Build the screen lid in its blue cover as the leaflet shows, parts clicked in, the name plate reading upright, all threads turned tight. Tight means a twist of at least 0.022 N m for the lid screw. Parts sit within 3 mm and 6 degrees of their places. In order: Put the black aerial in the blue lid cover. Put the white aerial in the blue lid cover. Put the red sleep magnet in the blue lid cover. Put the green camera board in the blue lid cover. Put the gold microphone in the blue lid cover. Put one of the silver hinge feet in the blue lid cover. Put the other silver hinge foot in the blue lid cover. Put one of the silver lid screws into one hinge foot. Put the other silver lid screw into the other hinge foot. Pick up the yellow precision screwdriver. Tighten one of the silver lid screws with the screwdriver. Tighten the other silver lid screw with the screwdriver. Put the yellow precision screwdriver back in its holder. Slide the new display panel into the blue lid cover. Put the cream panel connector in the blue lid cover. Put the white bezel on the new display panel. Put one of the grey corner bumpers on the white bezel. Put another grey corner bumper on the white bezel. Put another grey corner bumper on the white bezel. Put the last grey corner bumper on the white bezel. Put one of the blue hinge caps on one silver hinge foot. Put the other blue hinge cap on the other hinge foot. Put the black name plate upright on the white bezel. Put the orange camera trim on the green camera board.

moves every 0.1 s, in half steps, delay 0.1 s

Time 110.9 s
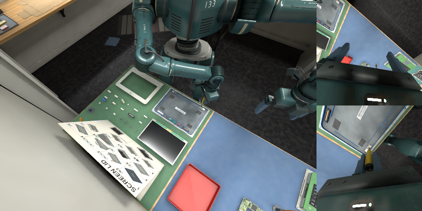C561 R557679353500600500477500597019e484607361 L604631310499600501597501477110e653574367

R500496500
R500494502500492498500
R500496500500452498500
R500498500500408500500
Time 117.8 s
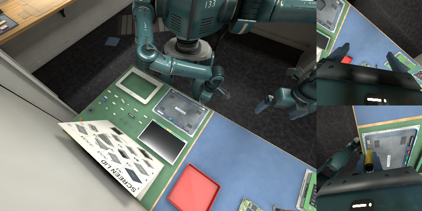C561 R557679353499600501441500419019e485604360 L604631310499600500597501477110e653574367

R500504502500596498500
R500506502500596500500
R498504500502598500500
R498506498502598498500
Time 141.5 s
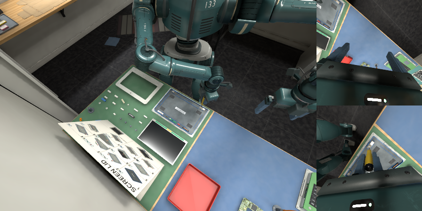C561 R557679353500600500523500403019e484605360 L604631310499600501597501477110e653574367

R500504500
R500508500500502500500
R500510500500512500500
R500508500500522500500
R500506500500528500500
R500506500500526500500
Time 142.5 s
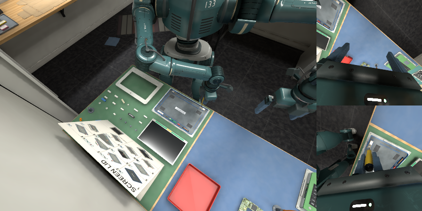C561 R557679353500600500502500400019e485606360 L604631310499600501597501477110e653574367

R498488500500498500500
R492480505500482500500
R485480511500462500500
R477486516500446500500
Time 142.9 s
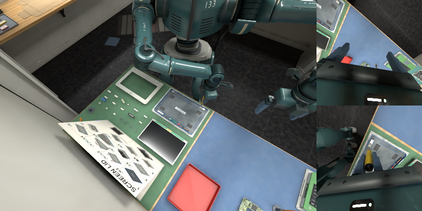C561 R556677354500600500507500400019e484604360 L604631310499600501597501477110e653574367

R472494520500434500500
R470500523502430502500
R470500521502428502500
R472498520500428500500
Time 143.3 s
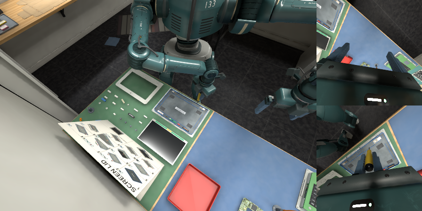C561 R550675358499600500557501418019e478601360 L604631310499600501597501477110e653574367

R470498523500428500500
R470500523502430500500
R470500521502430500500
R472500520500428502500
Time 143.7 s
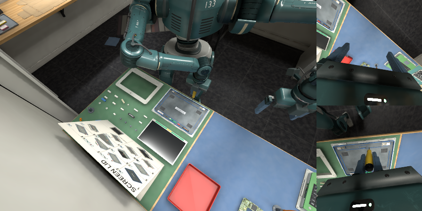C561 R543675363500600501591500458019e472599360 L604631310499600501597501477110e653574367

R472500522500428502500
R470500523500428500500
R470498523500430500500
R470498523502430500500
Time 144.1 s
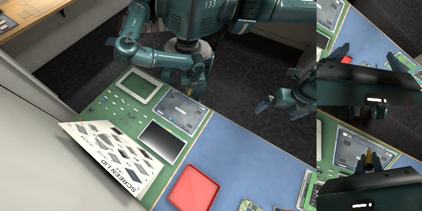C561 R538675367500600500600500504019e467596361 L604631310499600501597501477110e653574367

R470500521502428502500
R472500520500428502500
R472500522500428500500
R470498523500430500500
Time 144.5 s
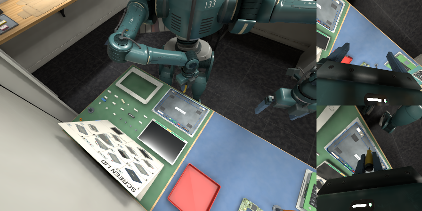C561 R531675373499600500580500560019e462593361 L604631310499600501597501477110e653574367

R470498521500430500500
R472500520502432500500
R474500520502436500500
R477502516500446500500
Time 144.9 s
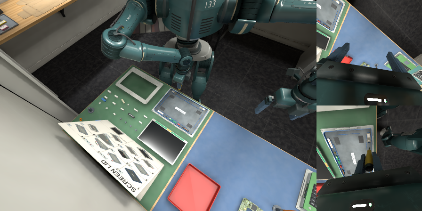C561 R524675377500600501540499592019e457590363 L604631310499600501597501477110e653574367

R483506513500454500500
R489512509500470502500
R492516505500484500500
R496512502500494500500
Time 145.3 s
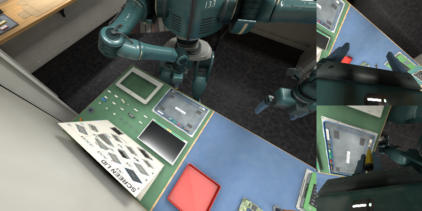C561 R521677380499600501512499599019e455589364 L604631310499600501597501477110e653574367

hold
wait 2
R502502500
R502508500
R502512500500520500500
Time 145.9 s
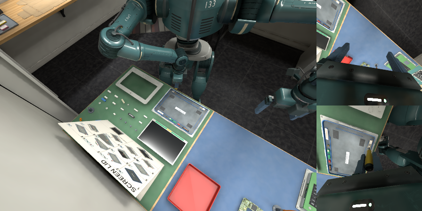C561 R520678380499600501510499599019e455590364 L604631310499600501597501477110e653574367

R500510500500558500500
R500508500498586500500
R498508500500594498500
R498506500500596498500
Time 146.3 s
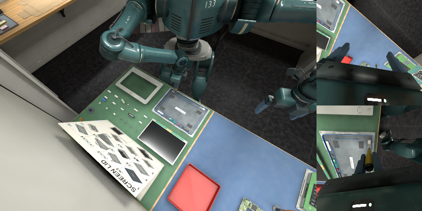C561 R521679380499600500545500589019e454594364 L604631310499600500597501477110e653574367

R500504500500596500500
R500504500500596500500
R500504500500596500500
R500504500500598498500
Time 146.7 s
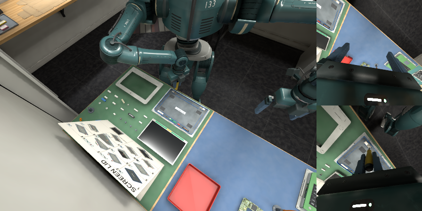C561 R521679380499600500592501539019e451600365 L604631310499600501597501477110e653574367

R500504500500598498500
R500504502500596498500
R500504502502596500500
R498504502502596498500
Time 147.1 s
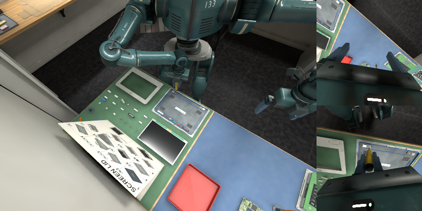C561 R521679380499600500595501468019e449606367 L604631310499600501597501477110e653574367

R498504500500596498500
R498504500500596500500
R500504500502596500500
R500506500502584500500
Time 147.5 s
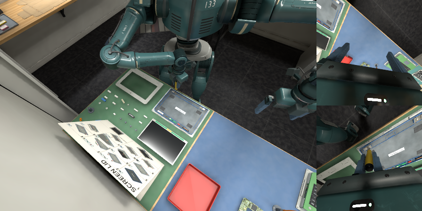C561 R521679380500600500552500414019e447613370 L604631310499600500597501477110e653574367

R500504500500560500500
R500504500500540500500
R500504500500532500500
R500504500500532500500
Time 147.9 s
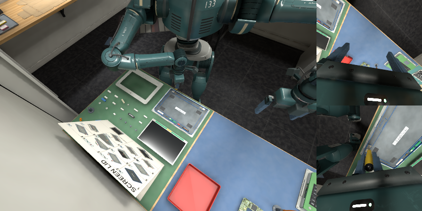C561 R521679380500600501509501400019e446618372 L604631310499600500597501477110e653574367

R500504500500532500500
R502504500500532500500
R502506500500544500500
R502504502500568498500
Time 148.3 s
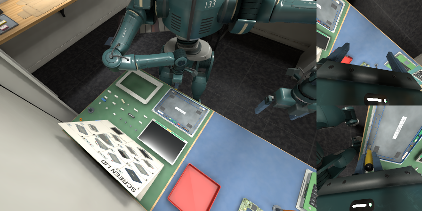C561 R521679380500600501483501401019e446620373 L604631310499600501597501477110e653574367

R500504502500588498500
R500504502500596498500
R500504502500596498500
R498506502500596498500
